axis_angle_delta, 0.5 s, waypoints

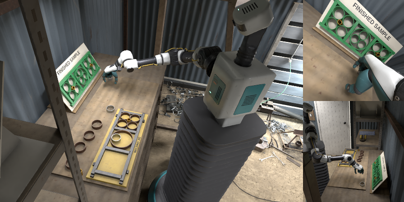R 427 -608 81, 3 0 -100, 88 -48 2, 38, tips 15 10 125, 15 83 126, 6 43 74, -10 40 66, -21 39 60. Base. Camera 606 568 959, -29 -69 -66, -94 32 9

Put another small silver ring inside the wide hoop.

position: -1.6 -11.8 -1.2; rotation: 0.00 0.02 -1.00 31.1; gripper: 3.7; thumb: 0.0 0.0 0.0; index: -0.1 0.0 0.0; middle: 0.0 0.0 -0.1; ring: 0.0 0.0 0.0; little: 0.1 0.0 -0.1
base: 0.0 0.0 0.0
